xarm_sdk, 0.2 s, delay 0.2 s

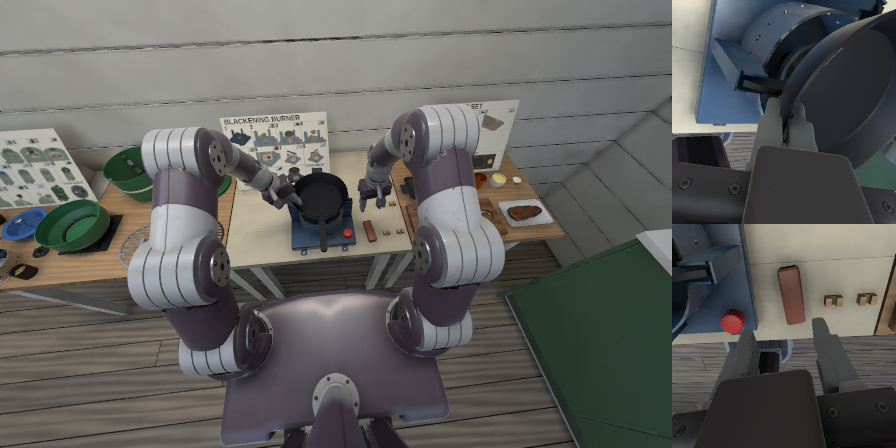R 457 -173 164, -1 0 -100, 14 -99 -1, 51. L 494 86 168, 10 -47 -88, 17 -86 48, 9. Base. Camera 11 -7 805, 51 -5 -86, -10 -100 0
right.set_servo_cartesian([456.7, -172.8, 164.1, -179.7, 0.8, 7.9])
right.set_gripper_position(460)
left.set_servo_cartesian([494.4, 85.9, 167.8, 151.5, -0.3, 11.5])
left.set_gripper_position(81)
base.move(0.0, 0.0, 0.0)

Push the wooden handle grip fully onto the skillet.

right.set_servo_cartesian([463.7, -182.6, 73.4, -180.2, 0.3, 7.9])
left.set_servo_cartesian([494.5, 85.7, 168.0, 150.4, -0.3, 11.4])
left.set_gripper_position(1)
base.move(-0.2, 0.0, 0.0)
